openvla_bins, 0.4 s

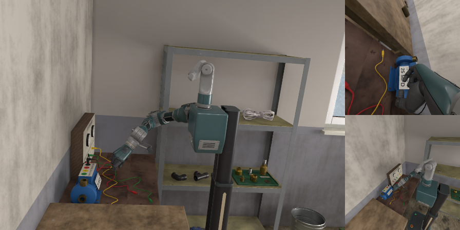R -303 295 1652, -46 83 32, -37 15 -92, 12, tips 17 28 106, 17 66 108, 6 44 74, -10 40 66, -22 39 60. Base. Camera 851, 8 -97 -24

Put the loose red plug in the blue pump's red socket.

168 160 141 99 153 57 31 128 128 128 128 128 128 128 128 128 128 128 128 128 128 128 128 128 128
